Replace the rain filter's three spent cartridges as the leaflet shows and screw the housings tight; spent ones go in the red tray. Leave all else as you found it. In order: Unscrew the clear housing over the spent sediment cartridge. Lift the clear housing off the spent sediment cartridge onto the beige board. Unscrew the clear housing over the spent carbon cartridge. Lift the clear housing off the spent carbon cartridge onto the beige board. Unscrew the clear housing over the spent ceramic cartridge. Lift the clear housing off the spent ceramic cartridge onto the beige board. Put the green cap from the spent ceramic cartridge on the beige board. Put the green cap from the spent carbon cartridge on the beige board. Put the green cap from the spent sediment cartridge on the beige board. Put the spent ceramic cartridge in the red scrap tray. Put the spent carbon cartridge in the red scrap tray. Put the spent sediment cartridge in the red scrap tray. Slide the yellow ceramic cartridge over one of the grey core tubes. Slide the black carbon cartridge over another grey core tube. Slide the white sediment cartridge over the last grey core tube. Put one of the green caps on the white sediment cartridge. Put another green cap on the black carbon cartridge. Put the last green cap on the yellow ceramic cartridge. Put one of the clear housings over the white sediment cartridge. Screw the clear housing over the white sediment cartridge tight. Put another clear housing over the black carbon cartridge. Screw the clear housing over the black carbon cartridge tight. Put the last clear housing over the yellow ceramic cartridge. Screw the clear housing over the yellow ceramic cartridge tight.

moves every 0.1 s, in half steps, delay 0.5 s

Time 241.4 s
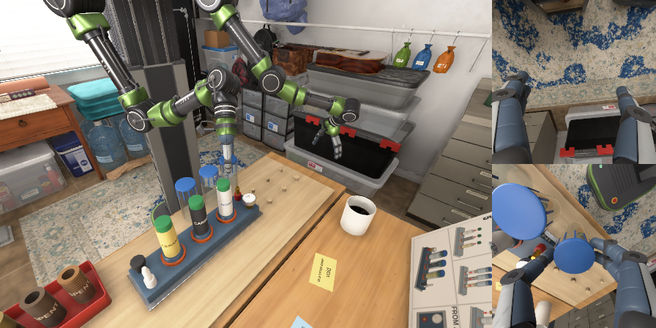C536 R485602397500600500491500600049t500466645i512532647m488533646e408582439 L596647488500600500444500583126t500575645i512426647m488426647e526567495

R498450500e508448497 L498450500e502450500
R498452500e506448497 L498452500e502450500
R498452500e506448497 L498452500e502450500
R496450501e506448497 L498450500e502450500
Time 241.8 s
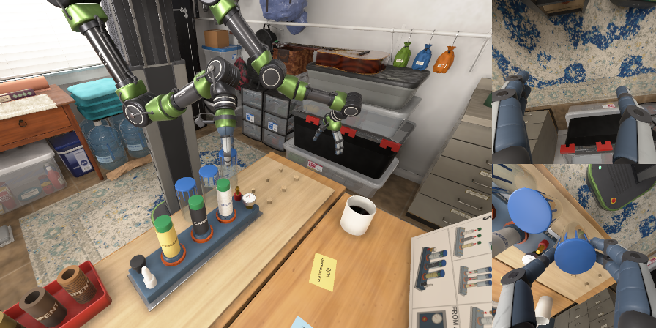C536 R485595397500600500491500600048t500468645i512532647m488533646e408576439 L596640488500600500444500583126t500575645i512426647m488426647e526561496

R496454502e506450497 L498454500e502448500
R496454502e506450497 L498454500e502450500
R498454500e506450497 L498452500e502450500
R498452500e506448497 L498452500e502450500
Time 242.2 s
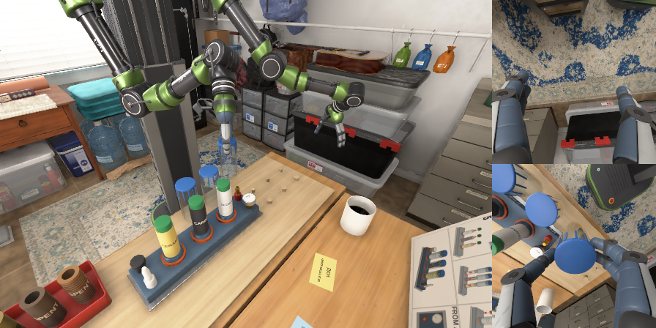C536 R485585397500600500491500600048t500468645i512532647m488533647e409567439 L596630488500600500444500583126t500575645i512426647m488426647e525552496

R498454500e506448497 L498454502e502448500
R496454501e506448497 L496454502e502448500
R496450501e506448497 L498450500e502448500
R496450501e506448497 L496450501e502450500
